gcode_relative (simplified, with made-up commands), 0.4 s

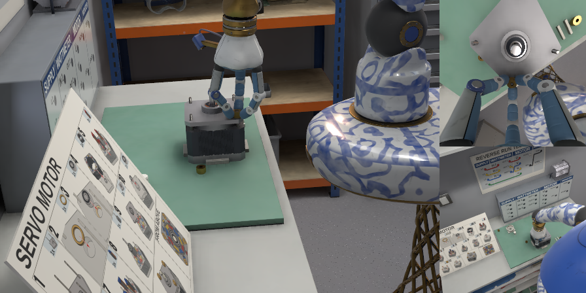R 363 44 112, 5 -3 -100, -94 -34 -4, 12, tips 0 -16 146, 12 6 146, -12 7 146. Base. Camera 451 1180 583, -4 -90 -43, -100 7 -5

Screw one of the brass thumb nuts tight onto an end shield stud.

G91 G1 X0.7 Y-0.3 Z0.8 A-1.4 B-0.3 C5.0 S15.3
M100 (thumb) 0.0 -10.5 4.5
M100 (index) 11.8 7.6 6.3
M100 (middle) -9.8 8.8 6.1
